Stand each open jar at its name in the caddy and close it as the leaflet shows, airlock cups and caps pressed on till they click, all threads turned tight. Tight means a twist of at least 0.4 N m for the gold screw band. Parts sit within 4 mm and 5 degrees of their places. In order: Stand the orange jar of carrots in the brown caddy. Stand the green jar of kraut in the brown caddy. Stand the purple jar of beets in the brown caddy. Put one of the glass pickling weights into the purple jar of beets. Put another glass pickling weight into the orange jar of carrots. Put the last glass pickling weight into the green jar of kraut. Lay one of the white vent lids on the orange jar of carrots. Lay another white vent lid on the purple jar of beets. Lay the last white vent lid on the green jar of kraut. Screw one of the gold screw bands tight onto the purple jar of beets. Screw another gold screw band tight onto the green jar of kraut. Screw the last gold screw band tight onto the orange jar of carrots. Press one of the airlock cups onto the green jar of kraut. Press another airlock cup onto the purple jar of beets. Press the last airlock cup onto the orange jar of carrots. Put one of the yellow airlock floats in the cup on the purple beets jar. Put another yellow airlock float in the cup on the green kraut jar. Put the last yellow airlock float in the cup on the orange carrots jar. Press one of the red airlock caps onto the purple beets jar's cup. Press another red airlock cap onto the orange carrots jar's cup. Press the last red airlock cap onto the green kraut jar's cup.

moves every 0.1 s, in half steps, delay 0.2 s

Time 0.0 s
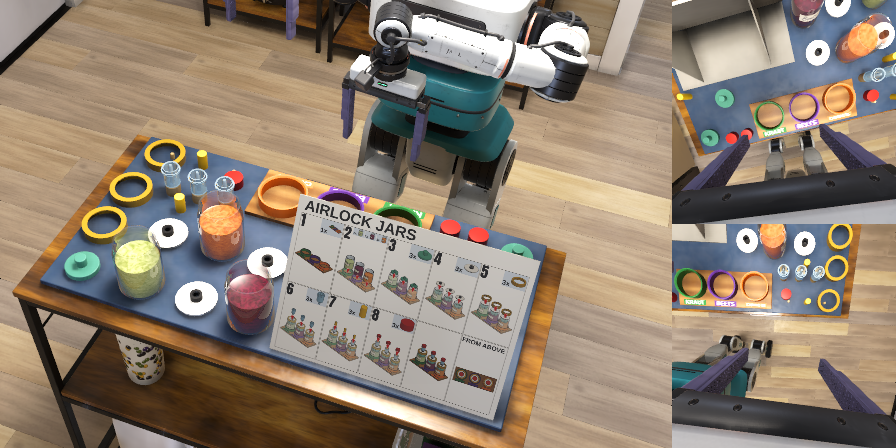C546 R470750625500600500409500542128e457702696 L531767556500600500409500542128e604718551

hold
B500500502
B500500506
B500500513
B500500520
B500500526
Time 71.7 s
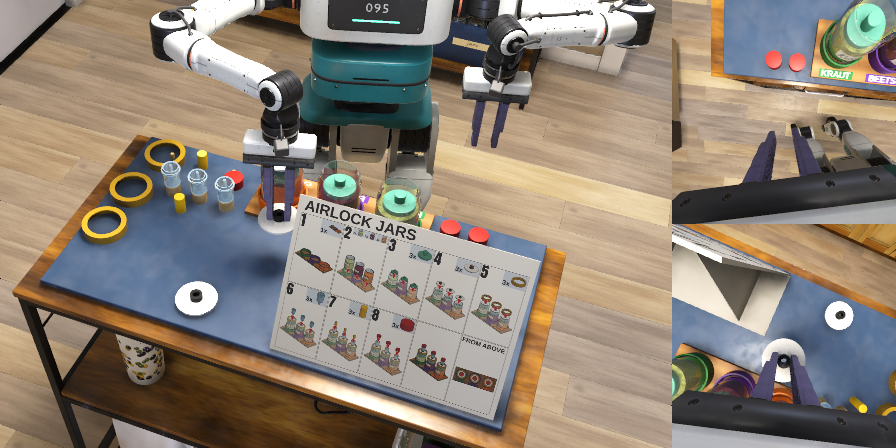C546 R486790535499598482400500508022e432734596 L589792588500600500400500508029e657735618

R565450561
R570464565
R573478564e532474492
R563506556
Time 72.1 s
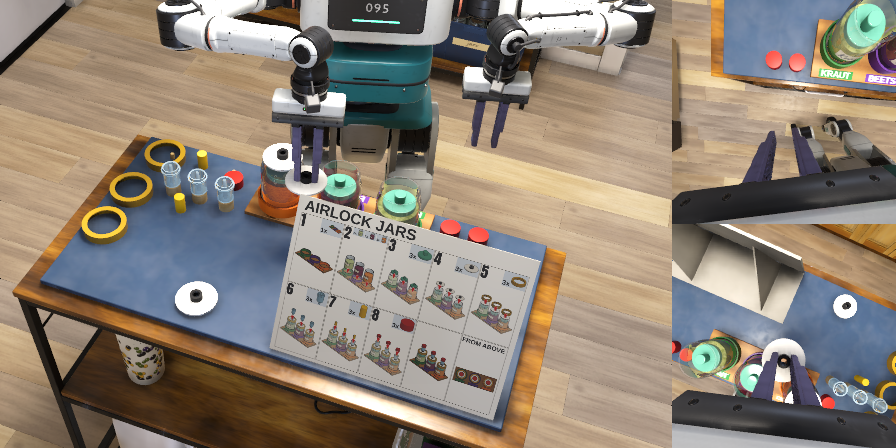C546 R498778546498598482400500508022e436729595 L589792588500600500400500508029e657735618

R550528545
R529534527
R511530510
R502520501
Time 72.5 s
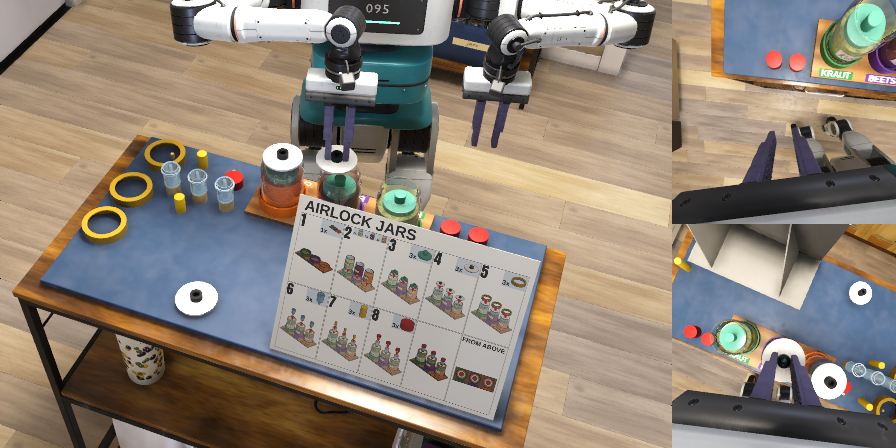C546 R512779559498598482400499508023e442726593 L589792588500600500400500508029e657735618

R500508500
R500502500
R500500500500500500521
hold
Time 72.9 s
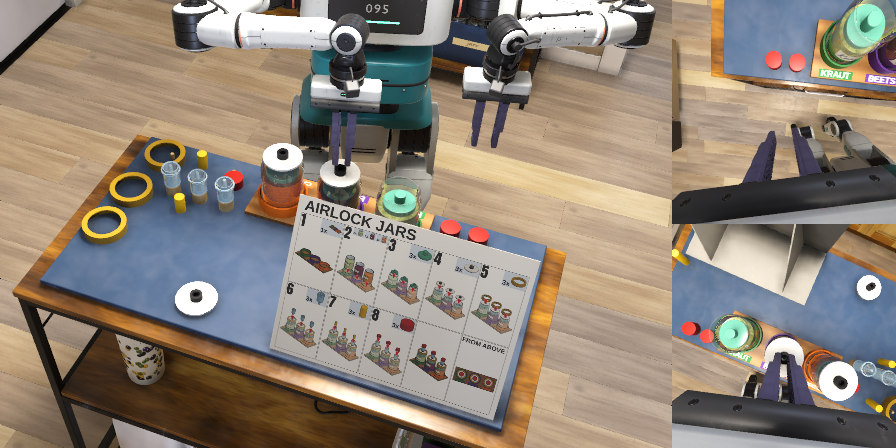C546 R513783560499598482400500508012e443728592 L589792588500600500400500508029e657735618

hold
hold
hold
hold
hold
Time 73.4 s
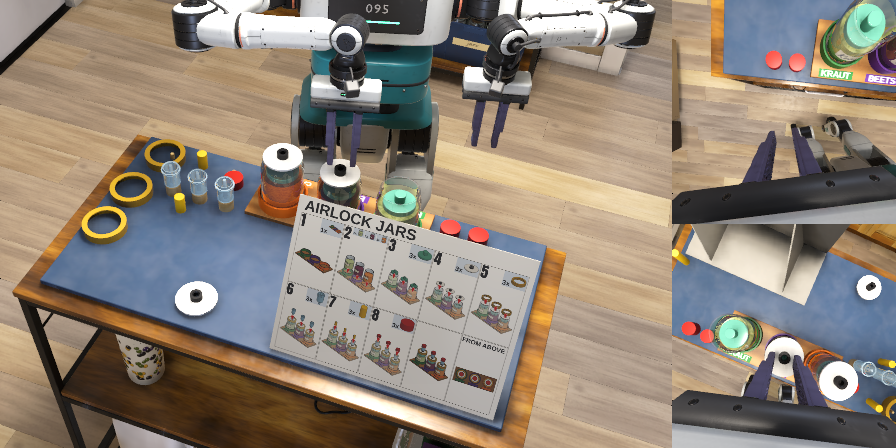C546 R513783560499598482400500508033e443728592 L589792588500600500400500508029e657735618

R500504500
R499510497
R497518497
R496524499
R498522499
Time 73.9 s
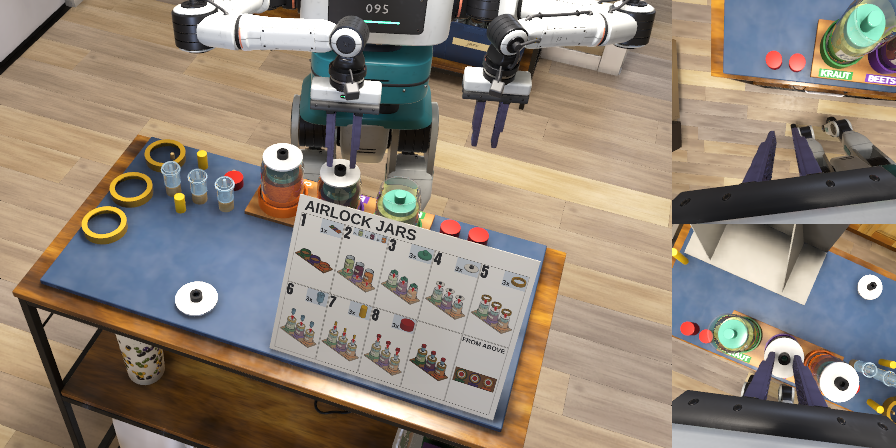C546 R513785560498598482400500508033e442729592 L589792588500600500400500508029e657735618

R500512500
hold
hold
R500500500500500500479
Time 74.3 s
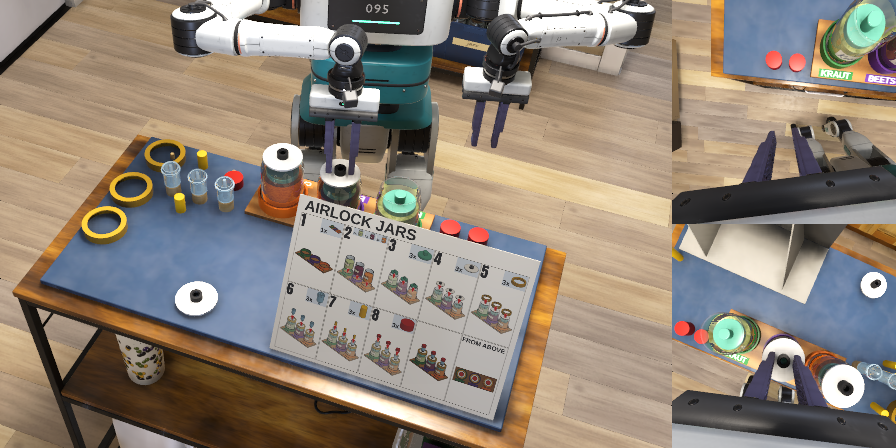C546 R513788560499598482400500508033e442731592 L589792588500600500400500508029e657735618

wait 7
R501502498
R503502499
hold
hold
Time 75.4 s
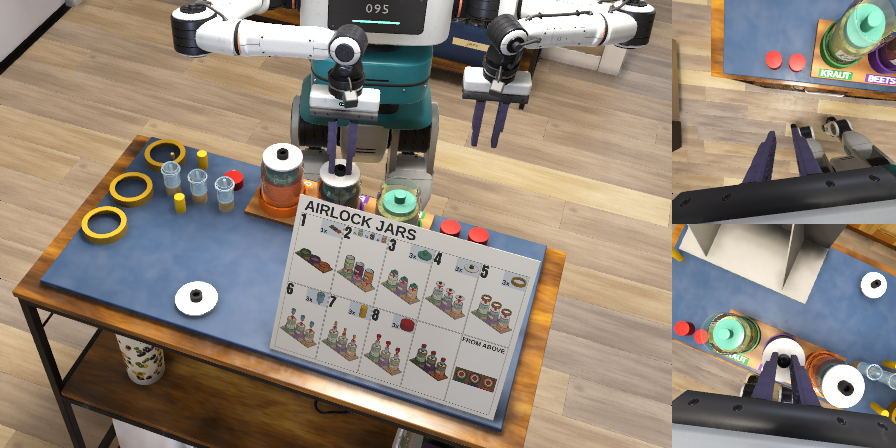C546 R513788560499598482400500508022e442731592 L589792588500600500400500508029e657735618

hold
R500504500500500500510
hold
hold
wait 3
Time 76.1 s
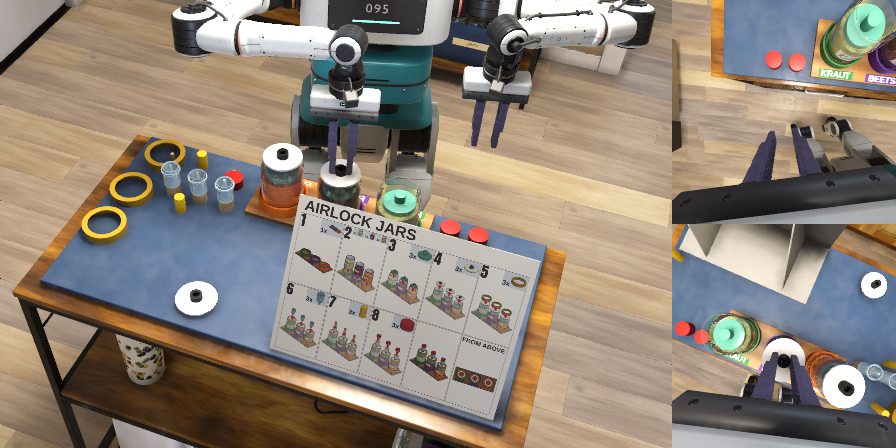C546 R513789560498598482400500508032e442731592 L589792588500600500400500508029e657735618

R500494500
R500486500
R499472497
R494456494
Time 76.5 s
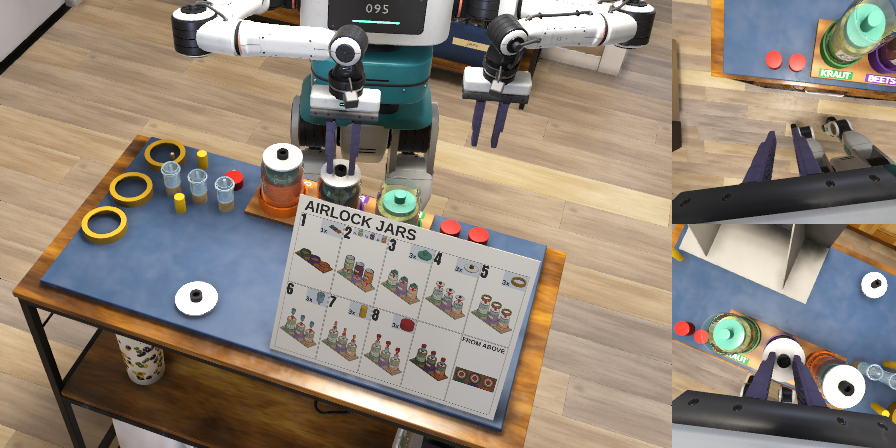C546 R513787559499598482400500508032e442730592 L589792588500600500400500508029e657735618

R473456480498500499507
R445472457496500501500
R428494441496500501500
R421510434496500501500
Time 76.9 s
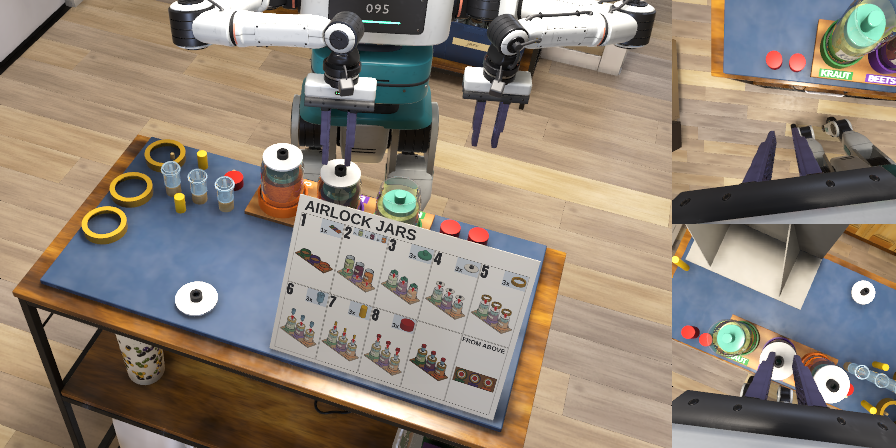C546 R509780556499598481400500508032e441728593 L589792588500600500400500508029e657735618

R420522433496500501500
R420526433493500502500
R421530434
R421532436496500501500
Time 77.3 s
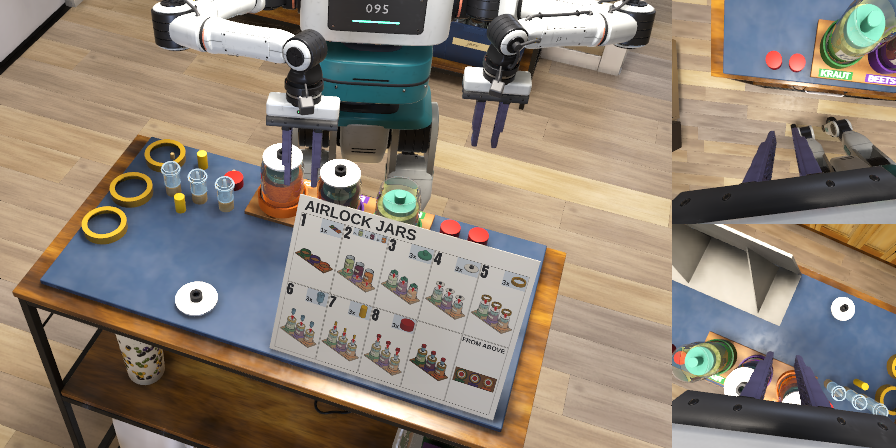C546 R492782541499597478400500507039e432731597 L589792588500600500400500508029e657735618

R421534436494500500500
R423538437493500502500
R425540437493500502500
R425542437493500502500
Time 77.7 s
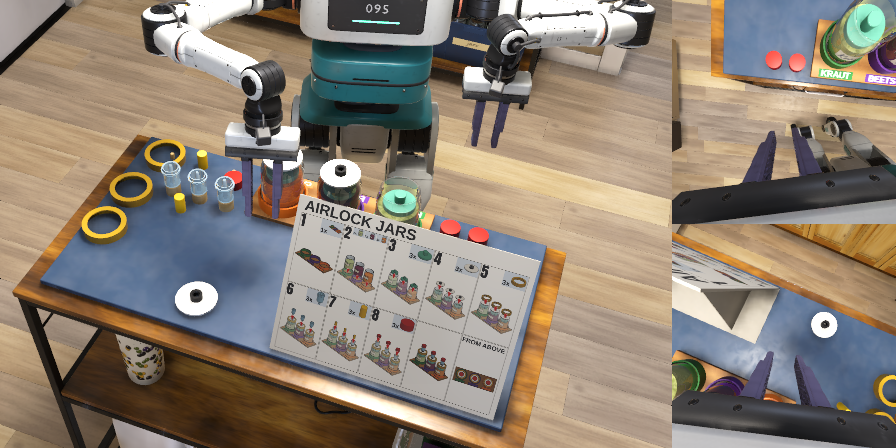C546 R474790527499597474400501507039e426736600 L589792588500600500400500508029e657735618

R426544438493500502500
R428546439494502500500
R433550443494502500500
R441552450
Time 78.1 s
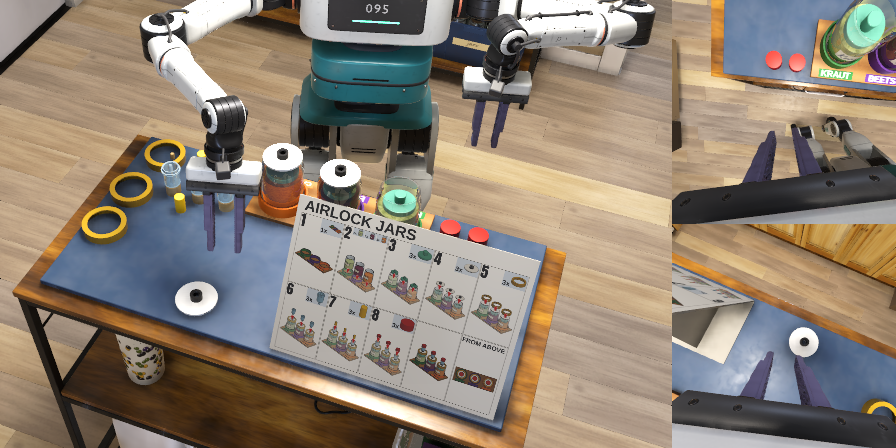C546 R455801511498596470400500508039e426743599 L589792588500600500400500508029e657735618

R456546461496500501500
R478538477
R494526492497500501500
R501512498
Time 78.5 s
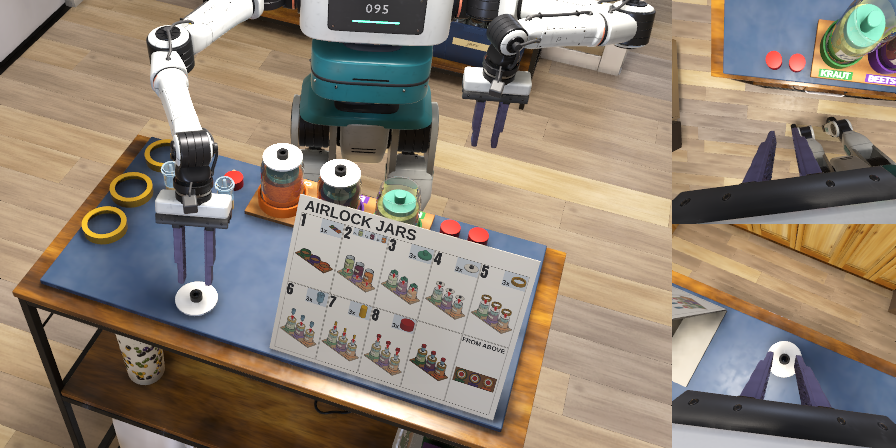C546 R445811503498595468400500508039e428748597 L589792588500600500400500508029e657735618

R503504499
R500502500
hold
R500500500
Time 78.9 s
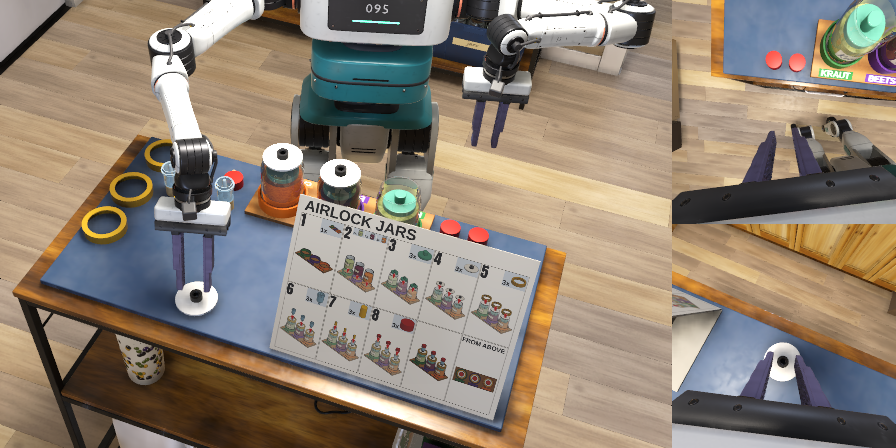C546 R445813503498595468400500508039e429749597 L589792588500600500400500508029e657735618

hold
R500502500
R502506501
R500516500
R500528500
R500530500
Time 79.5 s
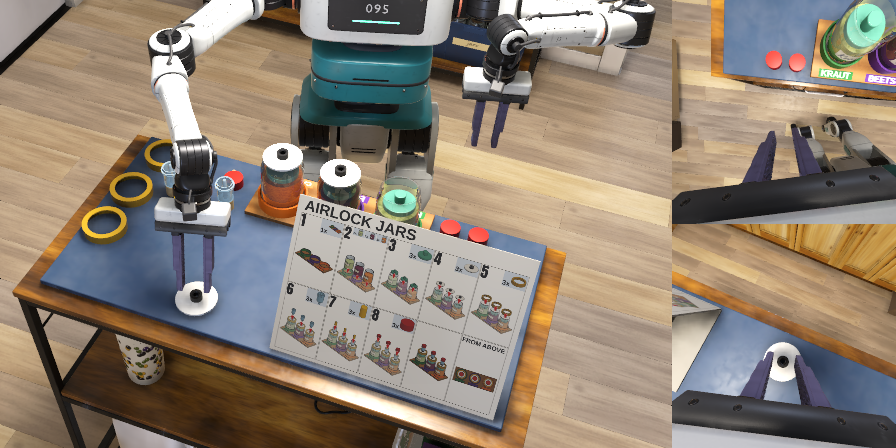C546 R445814503498595468400500508039e428749597 L589792588500600500400500508029e657735618

R500524500
R500516500
hold
R500502500
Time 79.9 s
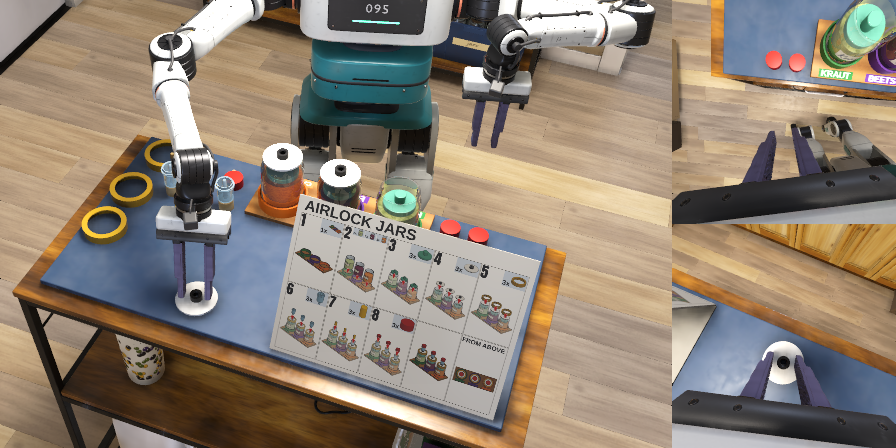C546 R445820503498595468400500508039e429752597 L589792588500600500400500508029e657735618

R500500500498500499474
hold
hold
hold
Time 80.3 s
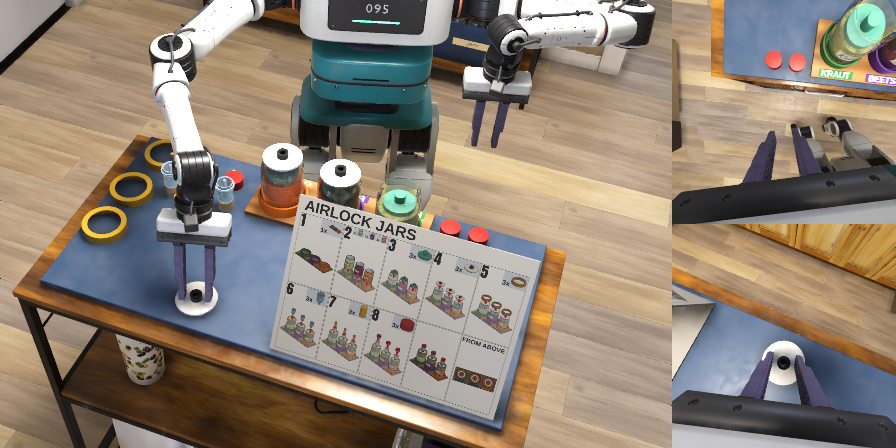C546 R445820503498594467400500508039e428752598 L589792588500600500400500508029e657735618

hold
hold
hold
hold
R500492500
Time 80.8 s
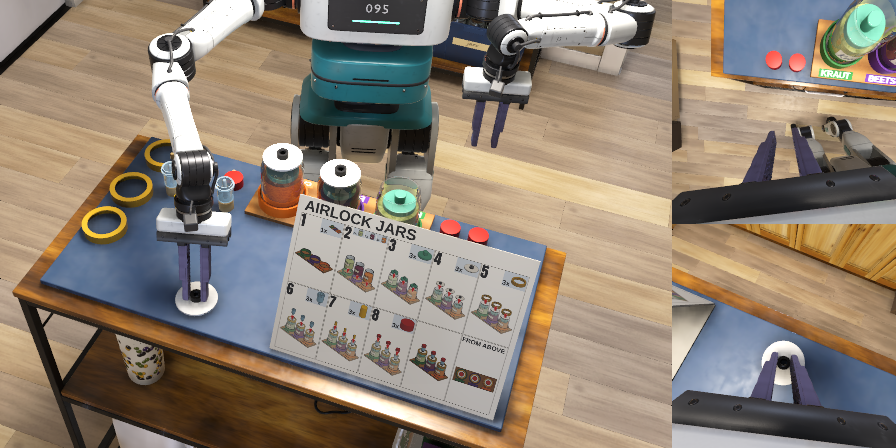C546 R445820503498594467400500508022e428752598 L589792588500600500400500508029e657735618

R501480503
R507456509
R519434519
R536424536
R550426550e476458519
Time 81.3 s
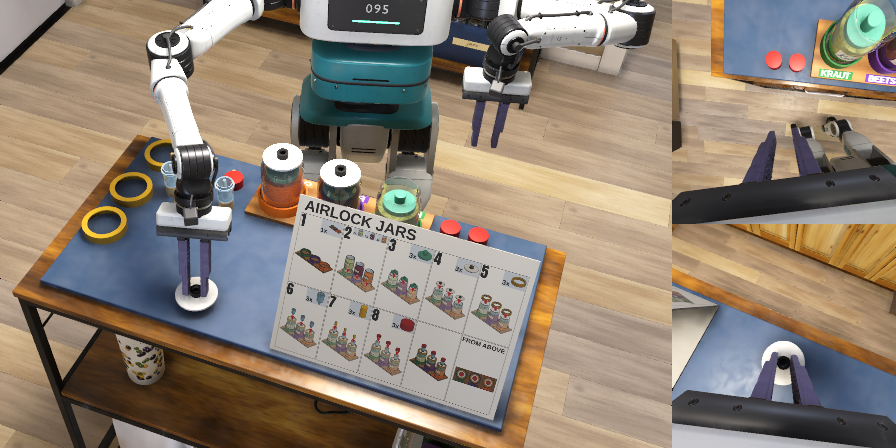C546 R446813504498594467400500508022e426748599 L589792588500600500400500508029e657735618

R561434555
R568440560
R572446559
R577450557
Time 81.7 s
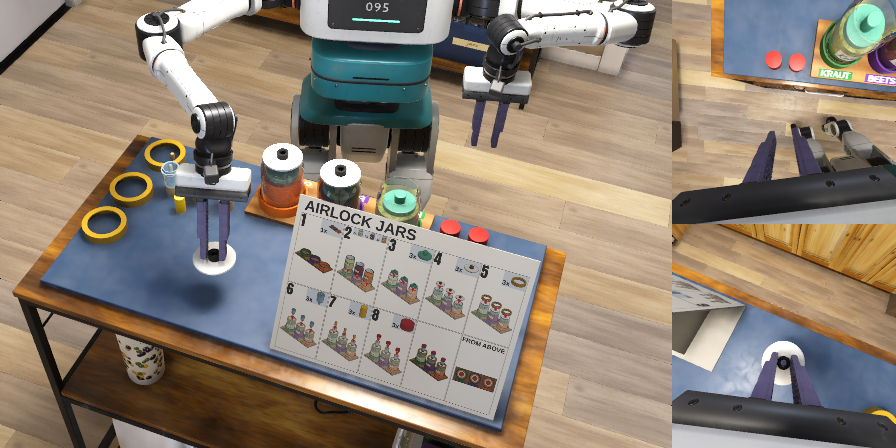C546 R458798515497594466400500508022e421740603 L589792588500600500400500508029e657735618

R582454556
R585456553
R588460550
R592464547
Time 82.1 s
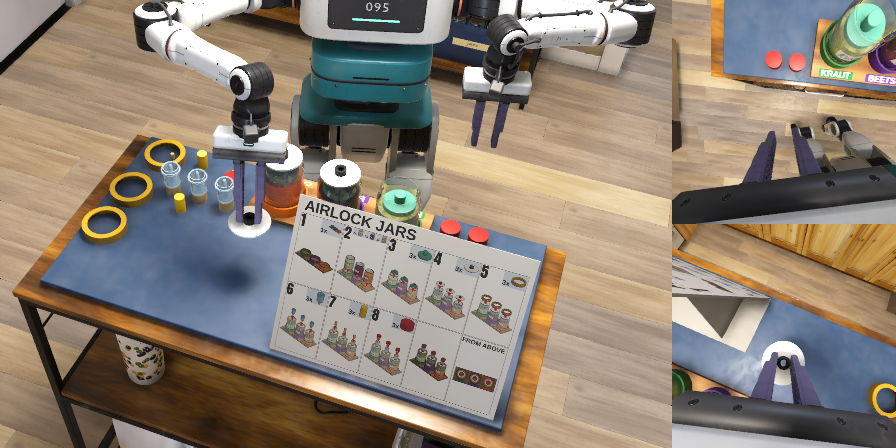C546 R475786528497594466400500508022e424735602 L589792588500600500400500508029e657735618

R593464543
R596468540
R597472537e564468476
R599474531
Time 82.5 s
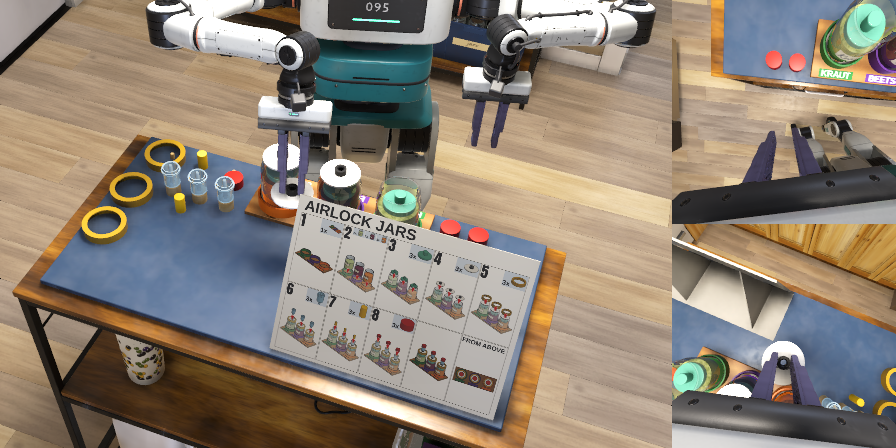C546 R495778538497594467400500508022e434729596 L589792588500600500400500508029e657735618

R603478528
R604484524
R606494518
R605504514
